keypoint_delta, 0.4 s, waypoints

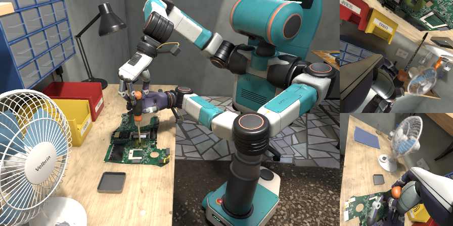R -105 341 633, -2 100 2, -73 0 -68, 25, tips 16 24 122, 23 63 123, 6 66 122, -8 28 64, -17 31 57. L -106 393 643, -30 -33 -90, 95 -18 -25, 38, tips 15 -20 122, 21 -73 123, 4 -73 123, -13 -73 120, -27 -76 107. Camera 1455, 0 53 85, 100 0 0

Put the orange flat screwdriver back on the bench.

R500500500489499490511499510t500521493i499490497m500489496r500500499l501500501 L500500500489502503511498497t500497500i500507500m500508500r500510500l500509500
